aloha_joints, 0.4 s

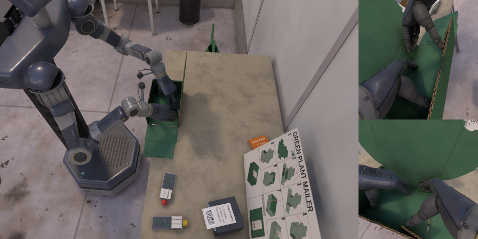R joints 53 25 -75 112 26 -70 45, 470 -56 55, 3 50 -86, 100 -4 1, 96, tips 14 -11 123, 21 107 124, 4 106 125, -13 107 122, -27 103 103. L joints 39 37 -72 99 41 -69 -6, 473 41 15, 2 -3 -100, -67 74 -4, 96, tips 15 12 123, 23 -105 124, 6 -106 125, -10 -40 66, -21 -39 59. Torso joints 531. Base. Camera 591 -809 1119, -3 55 -83, 100 8 1
[0.687, 0.643, -1.253, 1.733, 0.719, -1.213, -0.107, 1.00, 0.015, 0.012, 0.123, 0.023, -0.105, 0.124, 0.006, -0.106, 0.125, -0.010, -0.040, 0.066, -0.021, -0.039, 0.059, 0.921, 0.430, -1.302, 1.954, 0.445, -1.214, 0.788, 1.00, 0.014, -0.011, 0.123, 0.021, 0.107, 0.124, 0.004, 0.106, 0.125, -0.013, 0.107, 0.122, -0.027, 0.103, 0.103, 0.531, 0.000, 0.000, 0.000]

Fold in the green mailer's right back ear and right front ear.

[0.669, 0.648, -1.256, 1.695, 0.721, -1.220, -0.105, 1.00, 0.016, 0.009, 0.124, 0.024, -0.105, 0.124, 0.005, -0.110, 0.126, -0.010, -0.040, 0.066, -0.021, -0.039, 0.059, 1.129, 0.418, -1.318, 1.969, 0.585, -1.231, 0.607, 1.00, 0.017, -0.017, 0.121, 0.021, 0.106, 0.124, 0.005, 0.108, 0.125, -0.013, 0.107, 0.122, -0.028, 0.105, 0.101, 0.530, 0.000, 0.000, 0.000]
